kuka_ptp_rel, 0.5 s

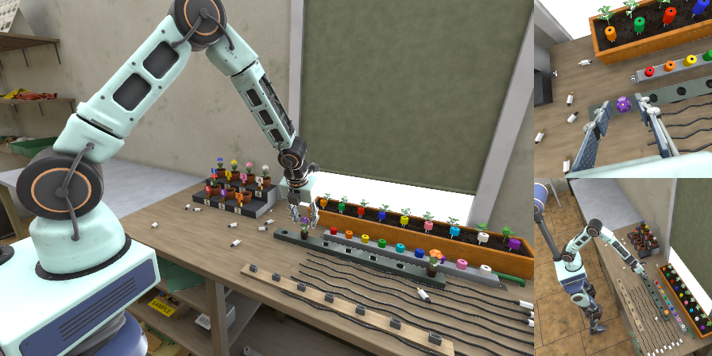R joints 28 38 -4 109 55 19 -82, 553 -238 99, 43 1 -90, 1 -100 -1, 52. Torso joints 442. Base. Camera -149 -494 516, 82 46 -35, 49 -87 -1

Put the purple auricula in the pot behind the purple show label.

PTP_REL {A1 1.23, A2 1.39, A3 1.58, A4 -0.28, A5 1.07, A6 -1.31, A7 -1.62}
